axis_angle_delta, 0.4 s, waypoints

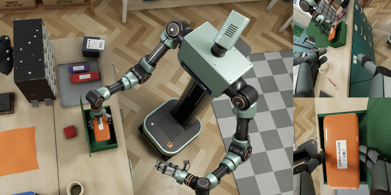R 622 -178 134, 10 26 -96, 89 -45 -3, 83, tips 0 -51 146, 12 49 147, -12 49 147. L 511 225 230, 20 -85 -48, -64 26 -72, 75, tips 0 47 145, 12 -45 147, -12 -45 147. Base. Camera 858 254 1652, -33 -24 -91, -76 64 11

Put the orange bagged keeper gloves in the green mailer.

right position: 0.5 -0.2 -4.8; rotation: 0.62 0.30 0.73 0.7; gripper: 6.8; thumb: 0.0 1.3 0.0; index: 0.0 -1.0 0.0; middle: 0.0 -1.1 0.0
left position: 0.0 0.0 0.0; gripper: 7.5; thumb: 0.0 0.0 0.0; index: 0.0 0.0 0.0; middle: 0.0 0.0 0.0
base: 0.0 0.0 0.0
